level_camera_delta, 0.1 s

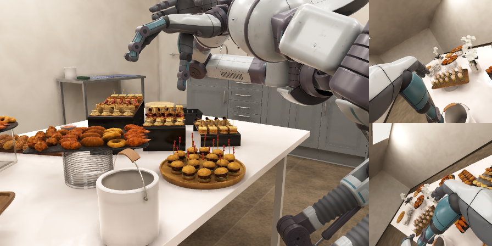R -24 -128 925, -36 25 -90, -90 14 40, 119, tips 21 -14 152, 30 130 154, 6 130 155. L -58 37 679, -41 87 -27, 71 49 50, 119, tips 21 14 151, 30 -130 153, 6 -130 154. Camera 410, 0 23 97, 100 0 0

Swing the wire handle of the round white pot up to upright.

done
